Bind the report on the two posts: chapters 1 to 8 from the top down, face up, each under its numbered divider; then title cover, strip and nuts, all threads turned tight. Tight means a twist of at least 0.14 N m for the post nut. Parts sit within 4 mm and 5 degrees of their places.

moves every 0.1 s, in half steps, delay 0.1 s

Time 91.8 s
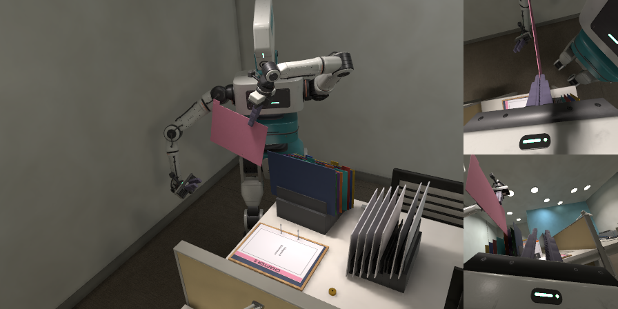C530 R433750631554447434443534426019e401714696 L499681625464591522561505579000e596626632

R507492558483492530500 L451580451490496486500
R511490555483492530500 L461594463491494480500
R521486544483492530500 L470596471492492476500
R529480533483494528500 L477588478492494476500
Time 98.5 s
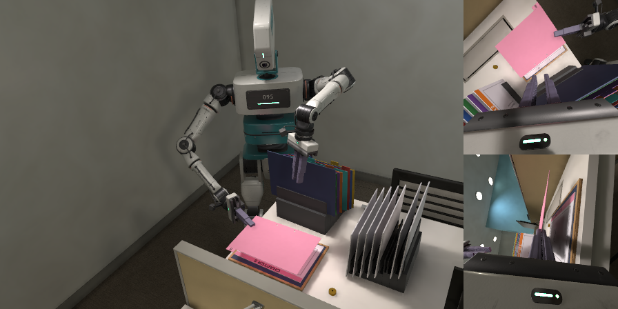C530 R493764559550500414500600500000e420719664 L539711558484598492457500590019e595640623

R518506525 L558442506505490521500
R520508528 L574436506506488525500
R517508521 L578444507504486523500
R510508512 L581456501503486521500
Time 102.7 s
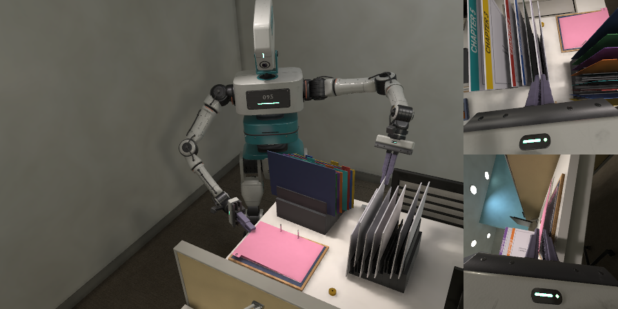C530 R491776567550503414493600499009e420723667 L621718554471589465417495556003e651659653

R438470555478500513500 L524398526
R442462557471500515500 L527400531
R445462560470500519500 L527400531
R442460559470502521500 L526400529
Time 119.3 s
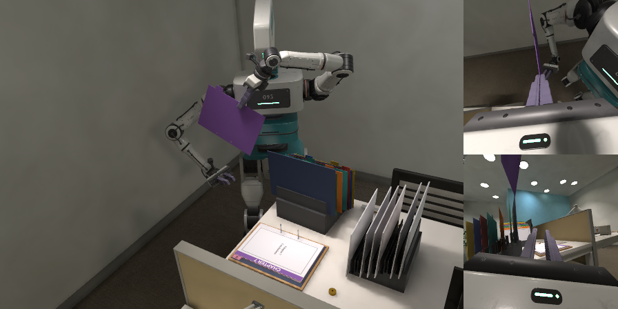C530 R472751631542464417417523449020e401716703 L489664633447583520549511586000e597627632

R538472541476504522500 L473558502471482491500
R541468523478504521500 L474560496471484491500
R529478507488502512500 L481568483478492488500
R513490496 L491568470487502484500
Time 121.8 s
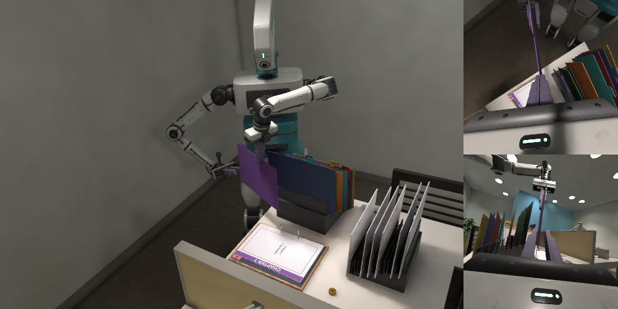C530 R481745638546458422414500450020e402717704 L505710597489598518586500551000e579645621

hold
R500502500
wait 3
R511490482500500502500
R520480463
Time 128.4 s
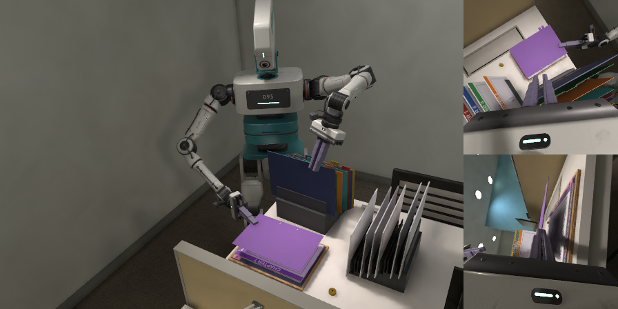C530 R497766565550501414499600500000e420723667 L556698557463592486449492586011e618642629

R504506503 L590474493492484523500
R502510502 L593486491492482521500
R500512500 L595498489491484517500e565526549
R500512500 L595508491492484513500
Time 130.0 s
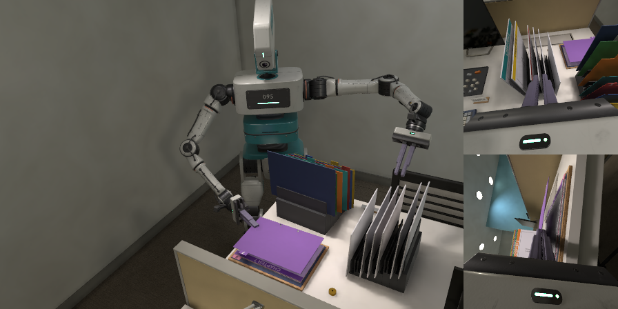C530 R497771565550499414501600500001e423725667 L634713553455567441418494557011e660668668

L497504495
hold
hold
hold
R500508500499500504500
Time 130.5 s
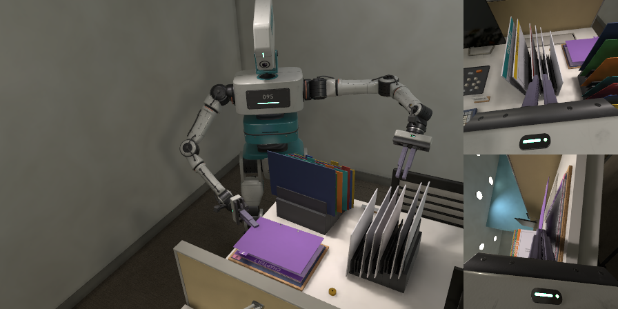C530 R497771565550499414501600500001e423725667 L634714552455567440417495556011e660669667

R500514498499498508500
R500520498500498510500
R500522500502500512500 L498506498
R500520500502500512500 L490536488e494494487
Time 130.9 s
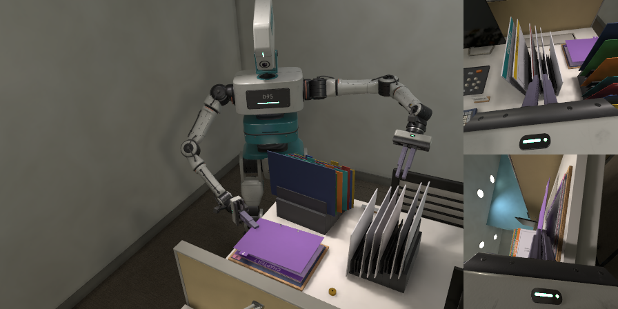C530 R497772565551498414499600498001e424725666 L634714552455567440417495556011e660669667

R500516500502498512510 L480564476
R500516500504498511508 L478554472
R500516500 L483536479
L490516486
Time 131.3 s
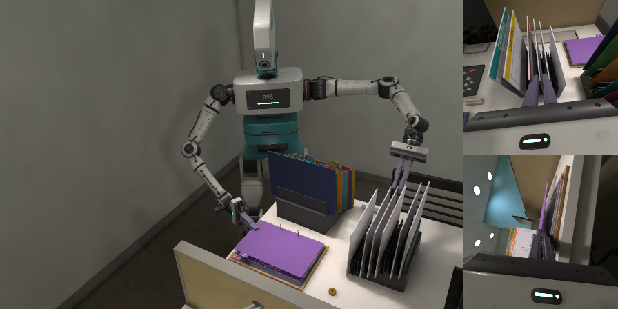C530 R497775565551501414495600498001e424726666 L630725547455567441418495556011e658668663

L493508491500500500489
L497504495
L498502498
R498500500
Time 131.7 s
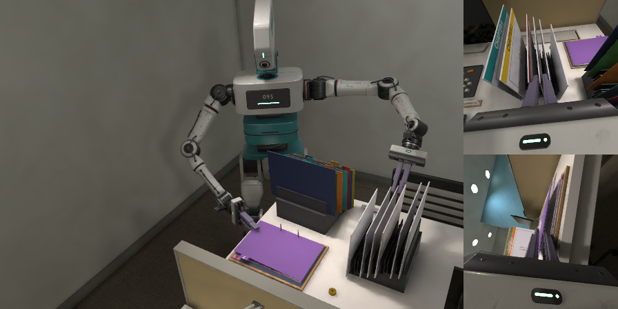C530 R497775565551502414494600499010e424726666 L629727546455567441418495556011e656668660

R494500501
R486500502
R475498506
R452498518e467482513
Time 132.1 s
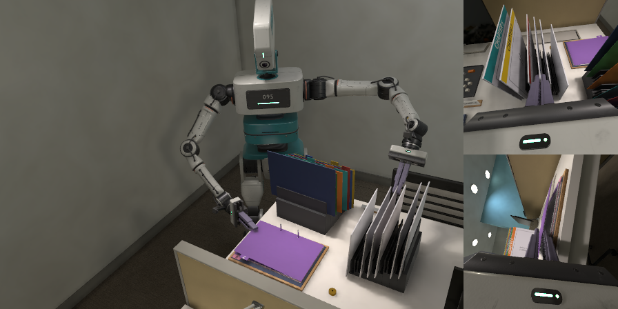C530 R495775565551502414493600499010e423725667 L629727546455567440417495556003e657668660

R438498530e458476519
R456498523 L498500500
R484498510
hold
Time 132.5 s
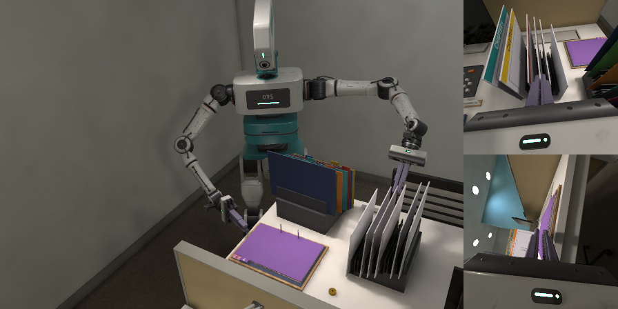C530 R485775570551502414493600499010e416721670 L629727545456567440417495556003e656668660

hold
R476466496488498500510 L502452498
R453428490476494498500 L504406499
R447414487470492497500 L504384501
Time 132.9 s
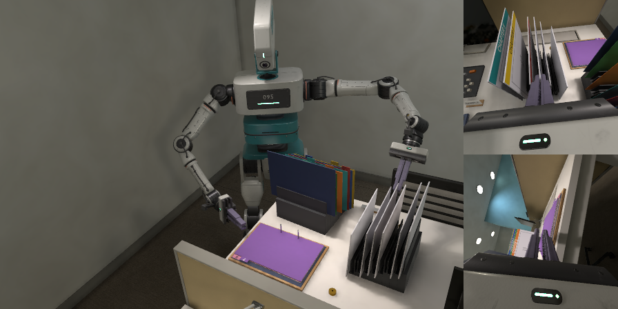C530 R481769569552497415494600492010e415720670 L629720545456568441418495556003e656668660

R457418489467492501500 L509392508
R457422501465492504500 L518396515
R451426514466494509500e479472503 L523398522e503478517
R445432525467496513500 L524400526e502474512
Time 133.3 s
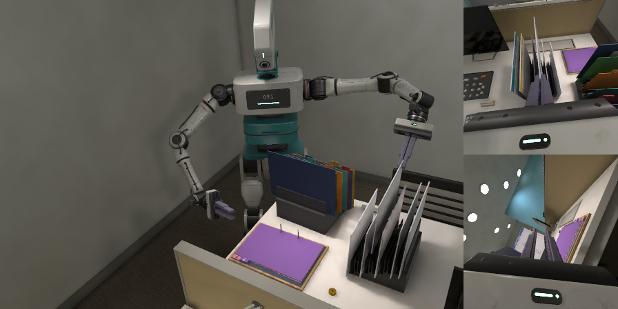C530 R471752568558478421493595468020e411715670 L632697548456568441418495556003e657663662

R444434531465496514500 L524400528
R443438537467496515500 L526402529498500500500
R441440539467496515500 L522400524
R441442541467496517500 L511400518
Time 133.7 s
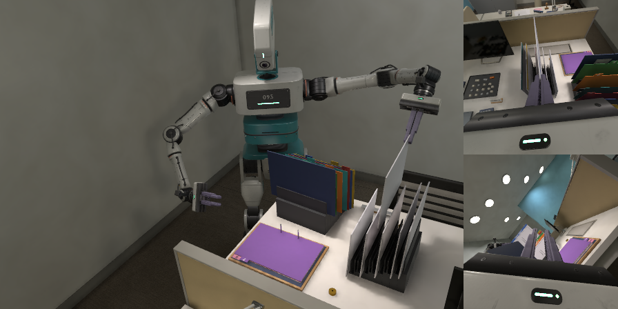C530 R459737576563466430484582446020e404708674 L638675554456568442418495556003e656657663

R442444541469496517500 L496404513498498500500
R446444542469496517500 L462420508499496494500
R451444540467496517500 L433432503495494491500
R453446539467494515500 L422432493491494490500e487466504
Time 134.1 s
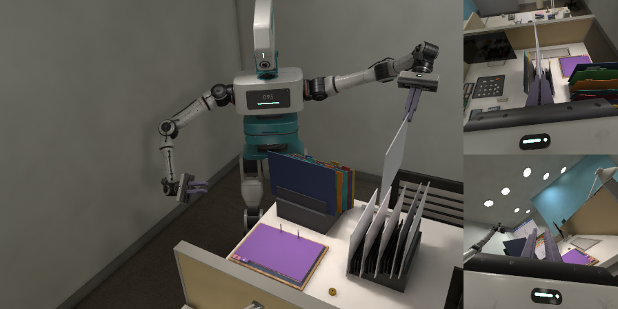C530 R446725585570460441476564427020e399702679 L633656557460570441416498554003e653649661

R457446539467494515500 L427424486487496492500e480458499
R463446539469494515500 L432420483485498493500
R467448537469492513500 L434420483483498493500
R474448536467490513500 L434418483483496493500
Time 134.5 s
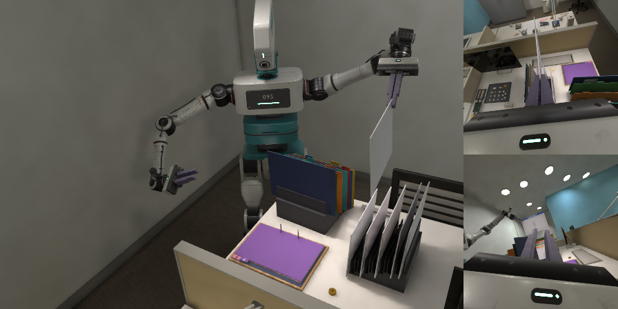C530 R437713594578456455473542413020e396697682 L618640554467567433415509551003e648640660

R478450535467488513500 L430420482485498495500
R482450534467488513500 L420430491485504495500
R491448531467488513500e500478490 L411448499488512496500
R508444528470490511500e495472493 L403468512492520497500
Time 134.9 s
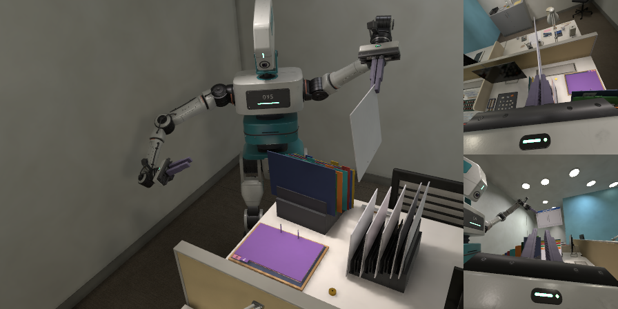C530 R433702601585456473478516404020e396694681 L601624552470561427416519550003e640631657

R521444522474492510500 L397486521496524497500
R522464514485494508500 L394502529498528500500e489492494
R513484504 L395514533500532500500
L398524538504534501500
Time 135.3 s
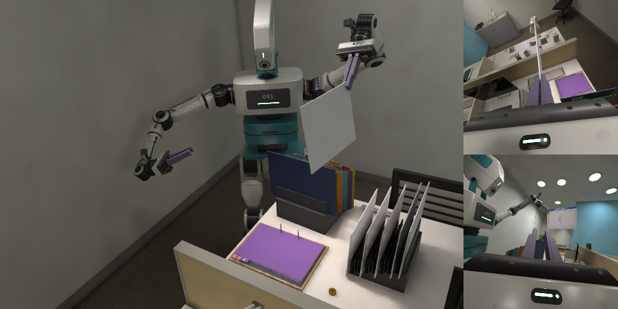C530 R436693605590458484483500401020e394689681 L578622557457561433427521565003e636627655

L400530540506534501500
L404534541506534501500
L406536541506536501500
L410538542506536501500e486508477
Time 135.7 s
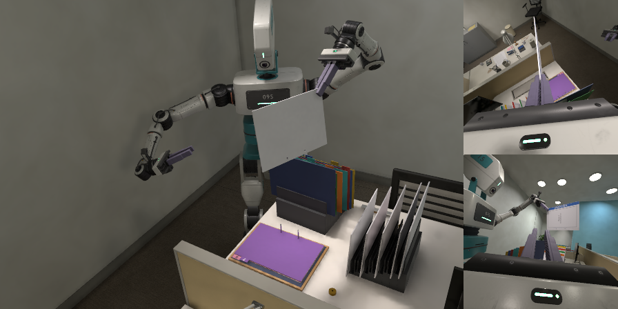C530 R437692605589458484483500401020e394688681 L556629566442564450448517583003e633629650

L414540544506534501500e484508477
L418542545508534501500e482510475
L419544545508534501500
L419544545508534501500
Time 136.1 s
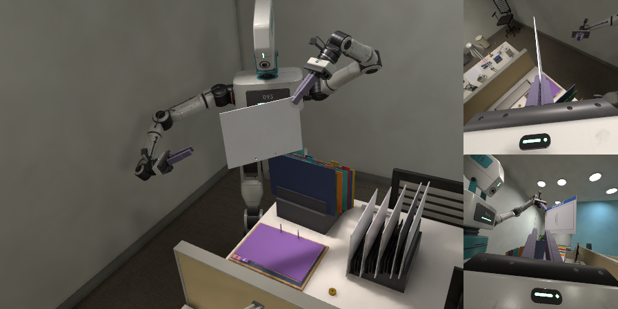C530 R437692605589458484483500401020e394689681 L537639575431566472472512595003e629630644

L421546546508534501500
L424546544508534501500
L426546544510534502500
L432544543510534502500
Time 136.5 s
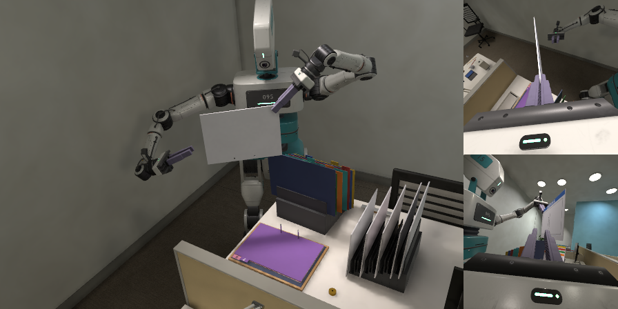C530 R437692605589458484483500401020e394688681 L520649586426568495498505600003e622634636

L441540539508532501500
L461526526504518503500
L482510511
L495500503500500502500
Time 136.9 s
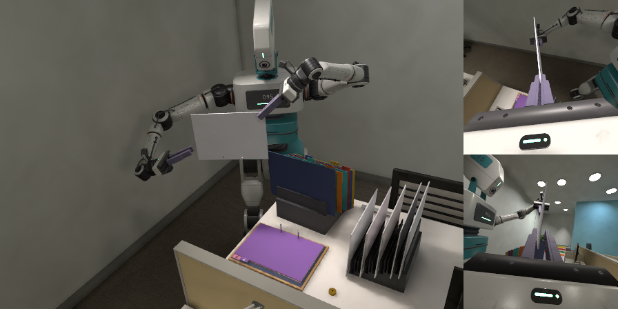C530 R436693605589458484483500401020e394688681 L509657593427567512517500599003e613638629

hold
hold
L500500500
R504498499 L500500500502500502500
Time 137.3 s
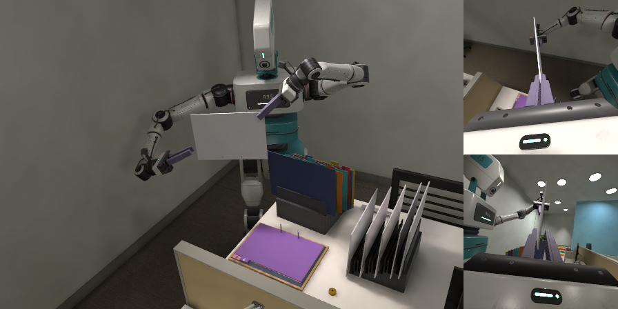C530 R436693605589458484483500401020e394689681 L508657593427567512517500599003e613638629

R527490494498500498500
R548482492 L500498500
R554478493
R546478493
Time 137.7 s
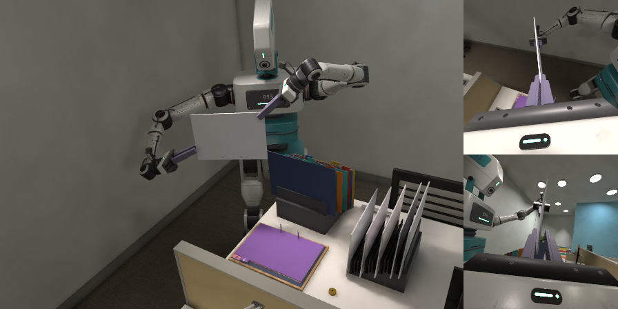C530 R444690604589457485483499401020e394688681 L508657593427567513517500599003e612639628

R529486495
R515494496500500500480
R506498499
R504498501
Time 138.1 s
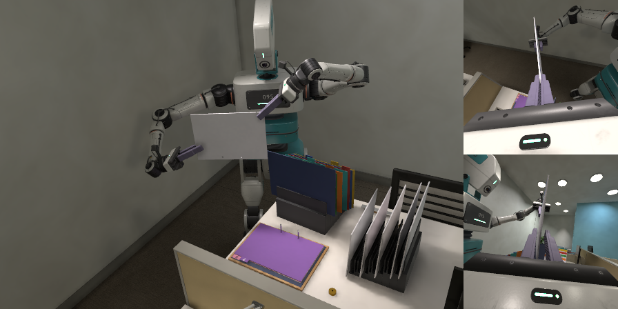C530 R449687603589457485483499401020e394687682 L508657593427567513517500599003e612639628

hold
hold
hold
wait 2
L500500500500500500517
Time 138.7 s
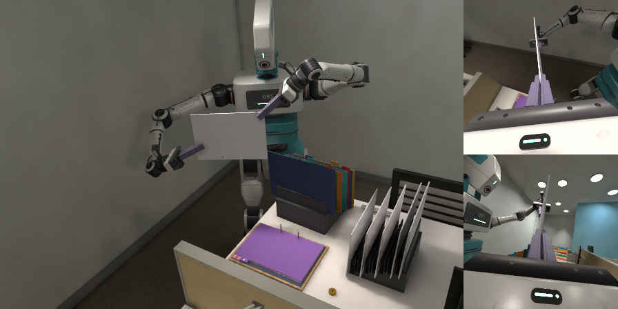C530 R450687603589457485483499401003e394687682 L508657593427567513517500599003e613639628

R500498500 L500498500
L500498500
hold
hold
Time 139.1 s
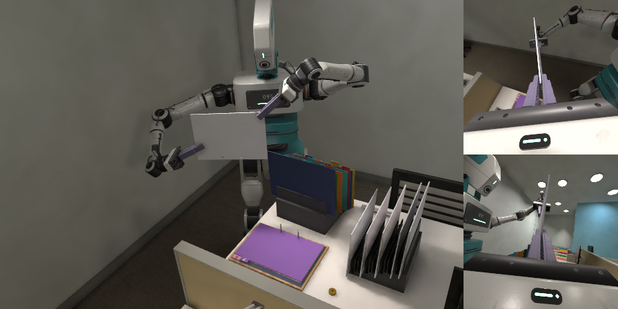C530 R450687603589457485483499401003e394687682 L508656593427567513517500599018e612638628

R500496500
L500500500
L502498500
L510490500e503492507
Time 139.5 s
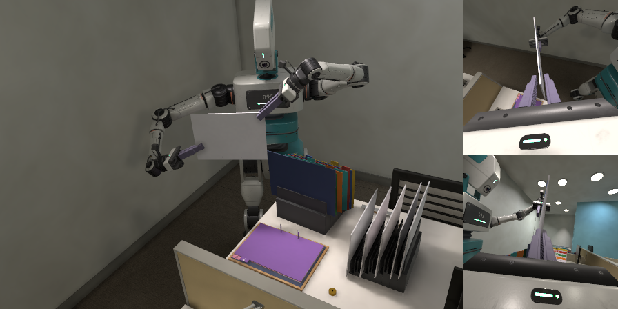C530 R450687603589458485483499401003e393687682 L508656593427567513517500599020e612638628

L537466494e510486512
R502502498503500496500 L565452488500500498500e516486515
R515522482513504492500 L581490489496502487500e518490513
R528542464526506488500 L585542490494504475500e520498511
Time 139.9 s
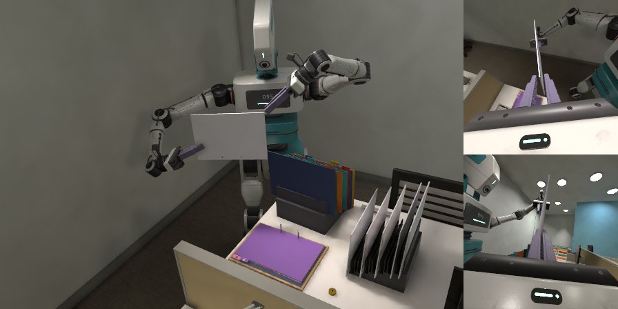C530 R450687602589457483482502402003e393687682 L518650591428568512517500599020e614636631

R533552457533506487500 L583572489493506468500e519502507
R535554457533506487500 L581582489493506466500e517504505
R535554459533506487500 L581582489494506464500e515504505
R535554459533506487500 L581580489494506464500e515504507
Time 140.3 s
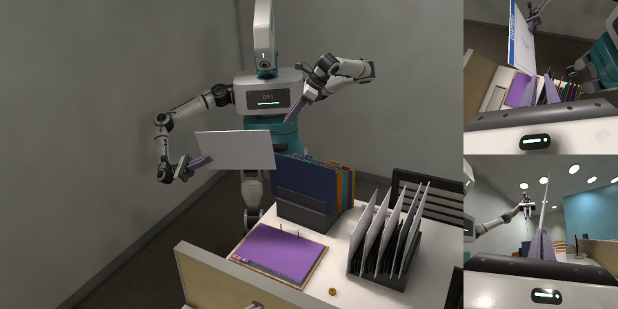C530 R458699593583455468479527406003e395691680 L537666589446584511521501598020e619637633

R535554459533508487500 L581580487492506464500
R537554461533508487500 L577574488493506466500
R534554463533506487500 L548546494495504479500
R534556463531506487500
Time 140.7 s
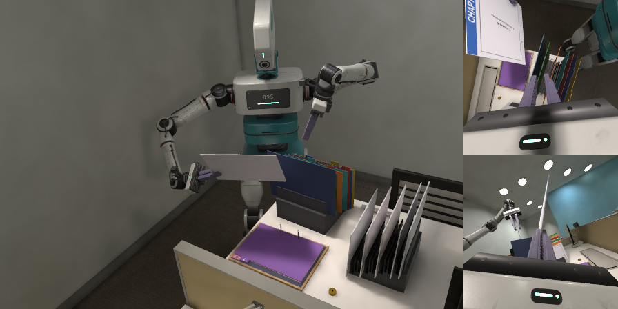C530 R466711584577458452477552418003e398697677 L553682586469595508526500597020e623638634

R536558463531506487500
R536558463531506487500 L498498500
R534556465531508487500e519522481 L500500500
R534554467531508487500
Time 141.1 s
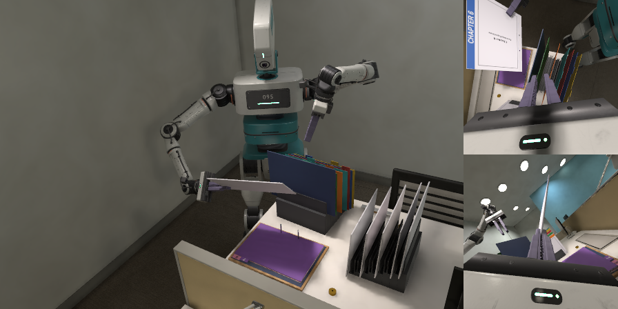C530 R474725575570464438479572434003e402703673 L554682586470595508526500597020e623638634

R534552469531506485500
R533550471531506485500
R531548473531508487500
R531546473531508487500
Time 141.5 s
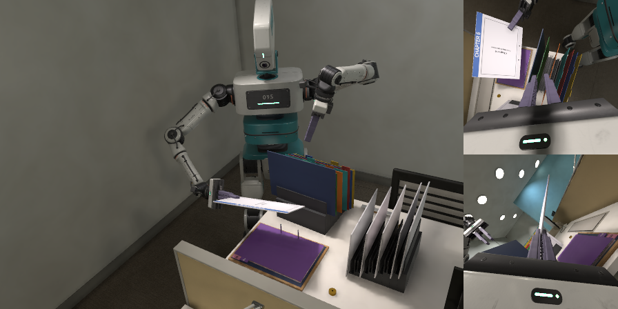C530 R481736568563474426484588456003e407708670 L554682586470595508526500597020e623638634

R529546474531508485500
R529544474529508485500
R530546477529508485500
R530550477529508486500e527522486
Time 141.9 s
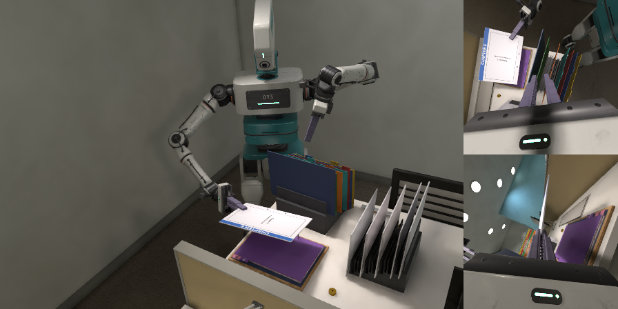C530 R487747562555487418491597479003e411713668 L554682586470595508526500597020e623638634

R532566479529508486500e535526482
R532574481524506488500
R520556489513504494500
R505528495
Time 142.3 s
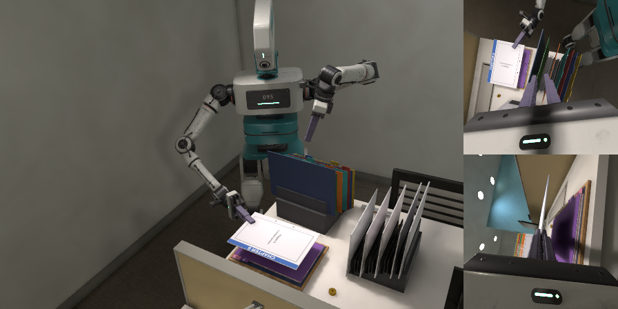C530 R494761558550500413499600500003e419719665 L554682586470595508526500597020e623638634

R500510500
R500502500
R500500500
hold
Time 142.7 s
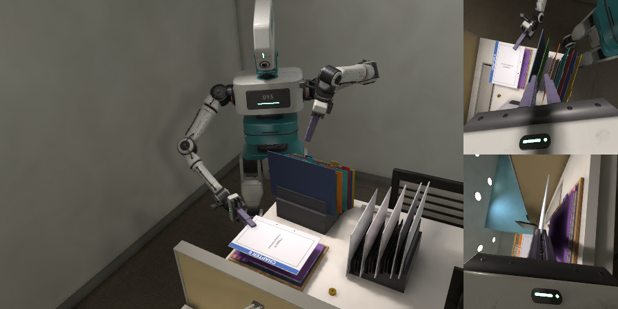C530 R494764558550501413499600501003e421721664 L554682586470595508526500597020e623638634

R500498502498500498500
hold
R500498500
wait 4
R500496500
hold
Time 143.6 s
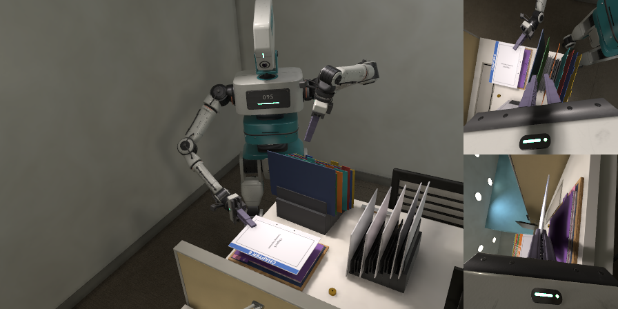C530 R494764558550501413500600501003e421721664 L554682586470595508526500597020e623638634

hold
hold
R510502514 L529528519504512503491
R518504523 L558558540506524503500
R522506526 L569570548505528505500
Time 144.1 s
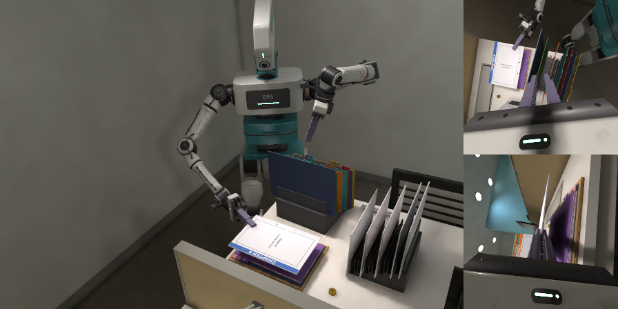C530 R495764559550501413500600500003e421722665 L556685588470595510529499596020e626640635

R515506519 L565568549507528505500e558542528
R510506514 L566566552508530503500e552538531
R507506507 L568562552508532503500
R504506503 L557568550508528503500
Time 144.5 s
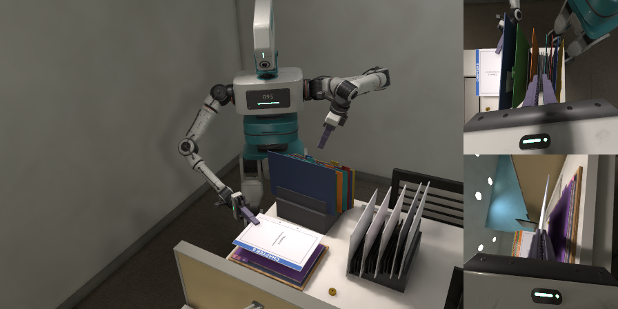C530 R498766563550501413500600501003e421724667 L571700599470593521549497587011e640650641

R500508500 L539570545506520503500
R500510500 L517548529504512503500
R500510500 L504522511
R500514500
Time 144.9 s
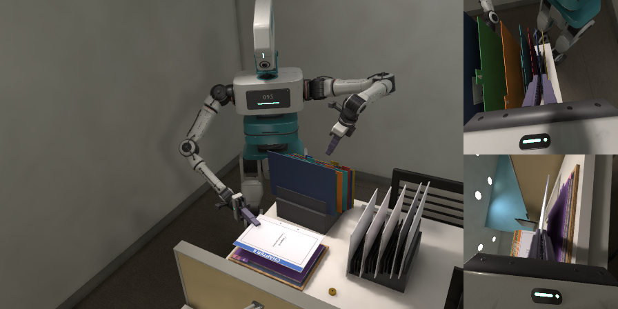C530 R499768563550500413500600500003e423725667 L580713608471591529563495578011e647658647

R500516502
R500510502
hold
hold
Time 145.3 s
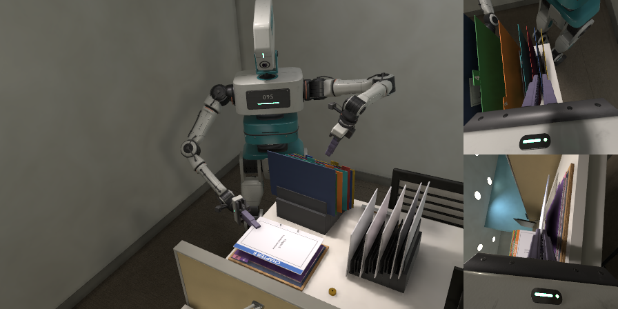C530 R499771563550501413500600500003e424726666 L580714608471591529563495578011e647658646

R500504500497500504500 L497528504
R500510498497498506500 L494554509
R502512498497498506500 L494564509e504514501
R500510498497500506500 L494562509
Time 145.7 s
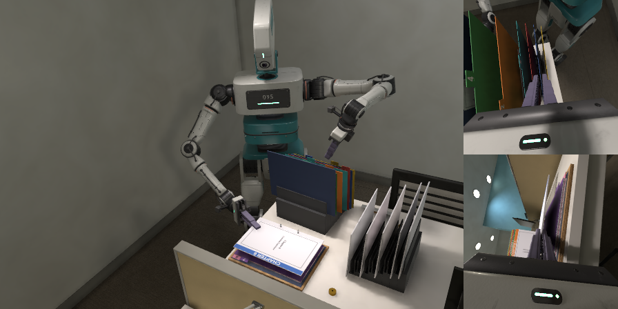C530 R499772563550501414497600500003e425726666 L579720609471591529563495578011e647661647

R500506500497500506500 L492550511
R500504500497500504510 L490538511
R500502500498500502507 L493524507
L497512504500500500489
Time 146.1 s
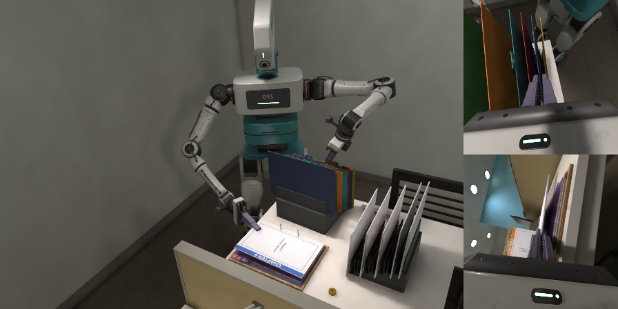C530 R499774563550503414493600499003e425726666 L578731611471591529563495578011e648663646

L498506502
L498504502
hold
hold
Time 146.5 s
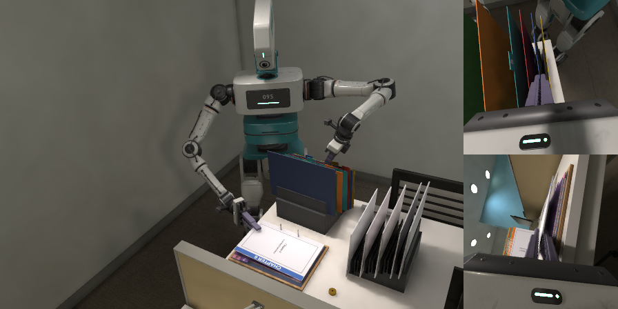C530 R499774563550502414492600498010e426726665 L577733611471591529563495578001e648664646

R496500501 L502500502500500498500
R492500501
R484500501 L500498500
R473498506 L500488500
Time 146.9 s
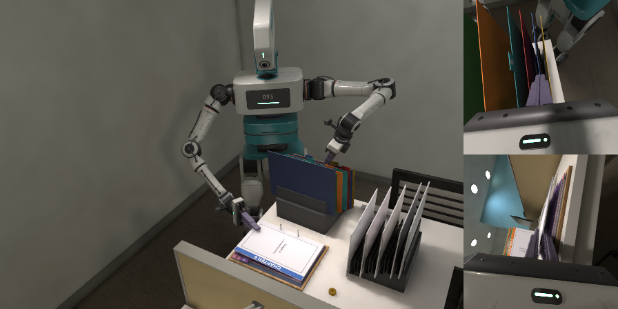C530 R498774563551502414493600498010e425726666 L577733611471591529563495578000e648664646

R445498523e461480516 L498450500
R422494542498500500510e444470529 L496414499
R417478551489502504500e442472541 L489400502
R426468555480504509500e450476546 L480400509
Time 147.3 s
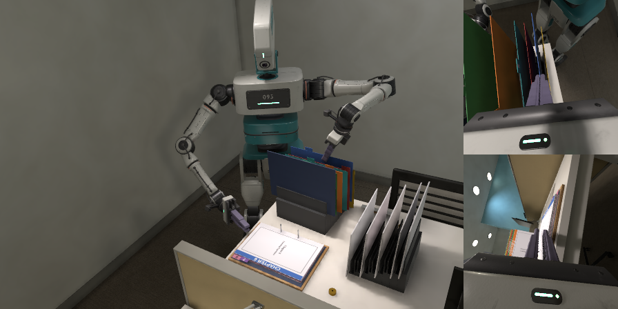C530 R484773569550501413492600497010e418722669 L576720611471591529563495578000e648661647

R436466554474506512500 L466408521500500500500
R444466554471506515500 L454416531e483460495
R449466552469506515500 L447420538500500498500
R451466553469506515500 L445422538
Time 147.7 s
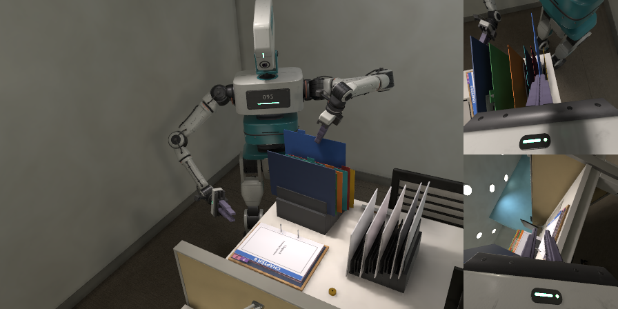C530 R471765581547489412481596478020e408718679 L568700617472592529563495578000e644653646

R450468557471504517500 L445422538500500500500
R446464558470504519500 L447422540498500500500
R444462558470504519500 L445420540e464448494
R444462558472504520500 L445420538e460446495
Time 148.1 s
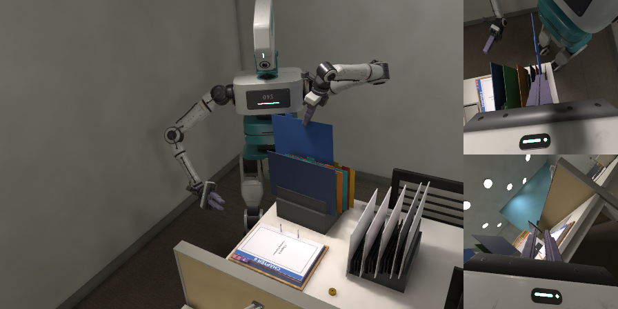C530 R459758594546476415467585459020e403715688 L556683625473592527562495578000e638643643

R444462560474504522500 L447422538500500500500e456448497
R444460560474502522500 L447422536e454452498
R445458562474502522500 L444422529e447450499
R449460563474500524500 L438426518498500502500
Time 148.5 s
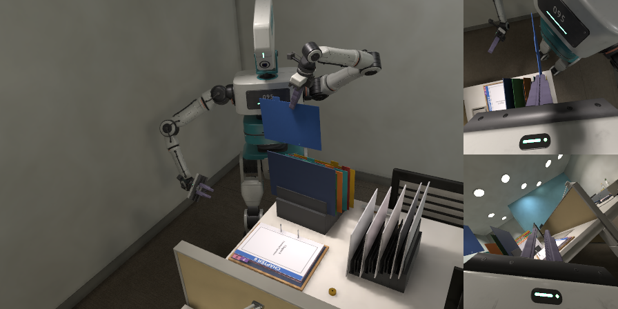C530 R446749607549468419453569444020e397707695 L544665633474593527562495578000e628632643

R455462563474500522500 L425446498491496505500
R461466563474498522500 L409468475487494508500
R469466564474498522500 L403480462487492508500
R475470565474496522500 L401484459485492508500e428474494
